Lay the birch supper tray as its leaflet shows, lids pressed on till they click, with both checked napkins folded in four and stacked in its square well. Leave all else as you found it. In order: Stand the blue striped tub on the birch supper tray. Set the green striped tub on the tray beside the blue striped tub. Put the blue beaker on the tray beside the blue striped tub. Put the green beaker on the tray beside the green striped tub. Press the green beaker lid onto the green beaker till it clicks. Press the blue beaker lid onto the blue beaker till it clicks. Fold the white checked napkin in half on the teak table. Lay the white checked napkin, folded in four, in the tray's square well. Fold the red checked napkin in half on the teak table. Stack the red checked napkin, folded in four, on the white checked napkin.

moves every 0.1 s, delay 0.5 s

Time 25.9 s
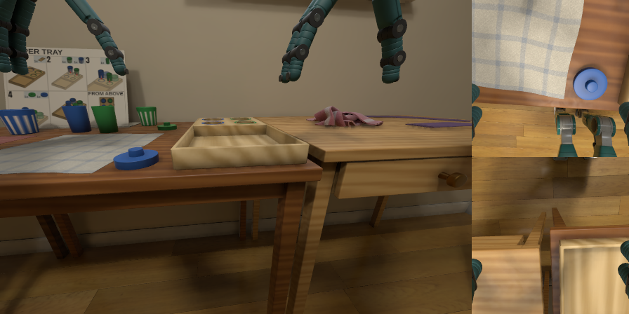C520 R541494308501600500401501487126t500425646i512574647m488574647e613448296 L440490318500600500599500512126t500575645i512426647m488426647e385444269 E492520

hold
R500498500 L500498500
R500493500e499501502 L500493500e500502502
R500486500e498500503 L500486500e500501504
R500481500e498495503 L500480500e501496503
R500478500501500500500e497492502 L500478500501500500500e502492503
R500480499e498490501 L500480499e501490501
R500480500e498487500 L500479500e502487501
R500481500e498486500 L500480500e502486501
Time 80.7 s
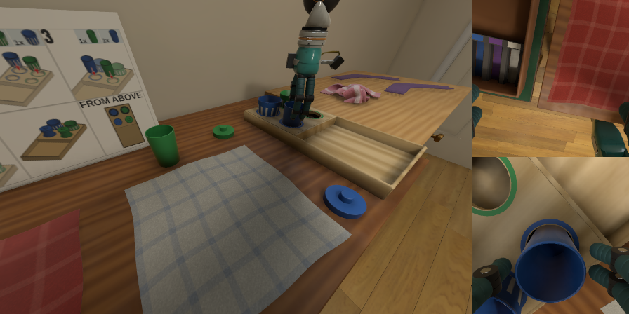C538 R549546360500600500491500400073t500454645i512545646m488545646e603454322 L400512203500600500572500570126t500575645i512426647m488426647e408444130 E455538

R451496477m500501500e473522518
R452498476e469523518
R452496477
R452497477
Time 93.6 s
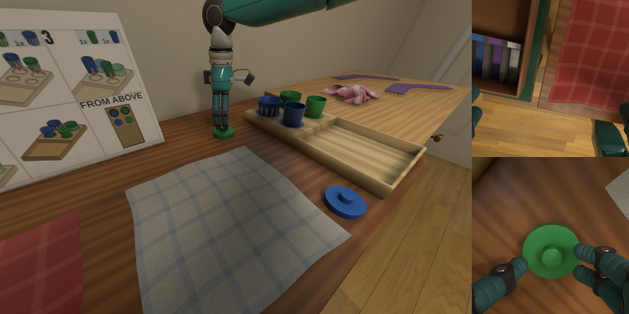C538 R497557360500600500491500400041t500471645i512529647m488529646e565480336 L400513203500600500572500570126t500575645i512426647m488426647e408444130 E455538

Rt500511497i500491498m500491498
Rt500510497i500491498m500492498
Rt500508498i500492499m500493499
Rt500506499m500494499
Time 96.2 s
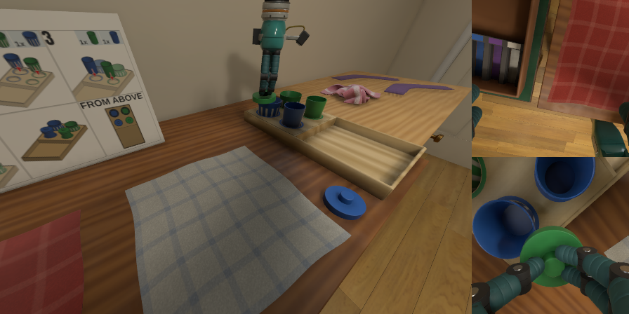C538 R530534368500600500491500400012t500486644i512513645m488517647e592460329 L400513203500600500572500570126t500575645i512426647m488426647e408444129 E455538

R535495509t500507498i500498500m500490496
R525496506
R513498503
hold
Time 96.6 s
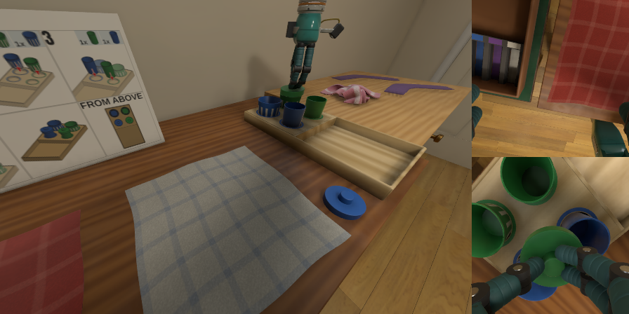C538 R551531373500600500491500400012t500486644i512513645m488517647e602451322 L400513203500600500572500570126t500575645i512426647m488426647e408444130 E455538

hold
hold
R504508499
R509516499
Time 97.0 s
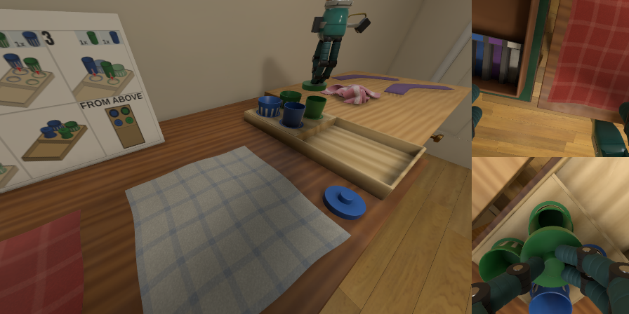C538 R567529376500600500491500400012t500486644i512513645m488517647e606445318 L400513203500600500572500570126t500575645i512426647m488426647e408444130 E455538

R508517499
R505513499
R502507499
R500503500
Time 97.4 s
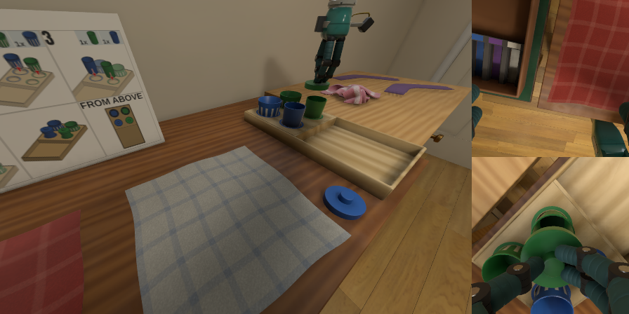C538 R568529376500600500491500400012t500486645i512512645m488517647e606445318 L400513203500600500572500570126t500575645i512426647m488426647e408444130 E455538

R500503500
R500506500
R500507500
R500508500
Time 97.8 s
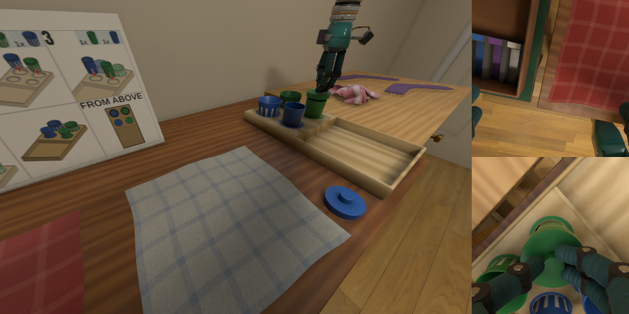C538 R571535376500600500491500400012t500486645i512512645m488517647e606446318 L400513203500600500572500570126t500575645i512426647m488426647e408444129 E455538

R500510500
R500511500
Rt500508497
R500507499t500509496m500489496
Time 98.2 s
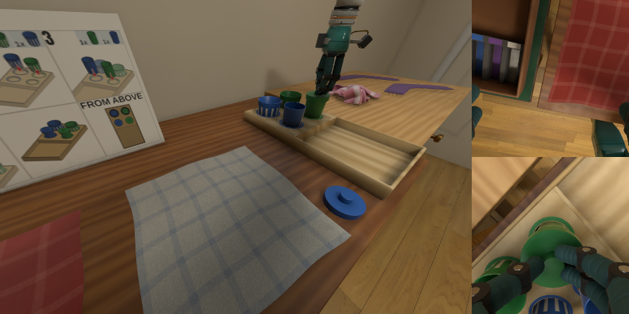C538 R571537376500600500491500400012t500486645i512512645m488517647e606447318 L400513203500600500572500570126t500575645i512426647m488426647e408444130 E455538

Rt500510496i500497499m500488496
Rt500510496i500496499m500487496
R500505500
R500500500t500510496
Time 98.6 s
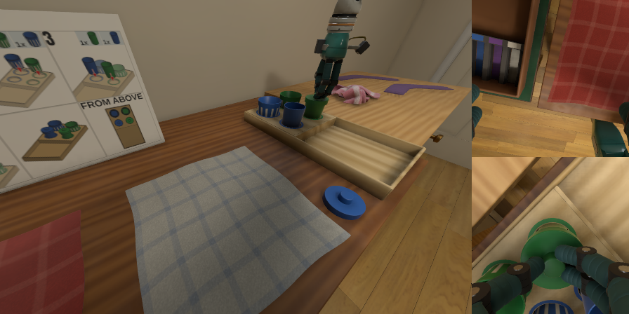C538 R571540376500600500491500400011t500486644i512512645m488517646e606449319 L400513203500600500572500570126t500575645i512426647m488426647e408444130 E455538

R500494500
R499489500
R499486500t500507498i500499500m500490497
R500491499
hold
Rt500507497
